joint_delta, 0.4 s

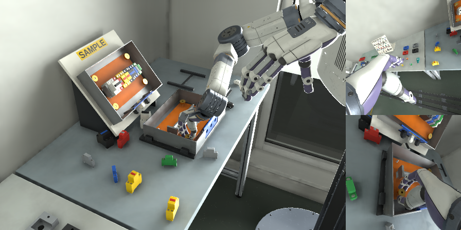R joints 61 18 -92 87 35 -102 129, 537 -97 51, -1 1 -100, 54 -84 -1, 17, tips 15 30 124, 24 61 125, 7 62 125, -10 43 56, -22 42 51. L joints 11 114 22 123 105 -74 40, 414 333 514, 0 0 -100, -100 0 0, 96, tips 15 12 123, 21 -106 124, 4 -106 125, -13 -107 122, -28 -104 102. Torso joints 781. Base. Camera 624 859 837, -3 -81 -59, -100 3 0

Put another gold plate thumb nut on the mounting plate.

R494498498491495508500485t501511497i499494498m500495498r500500500l500500500 L499501500500500501500500
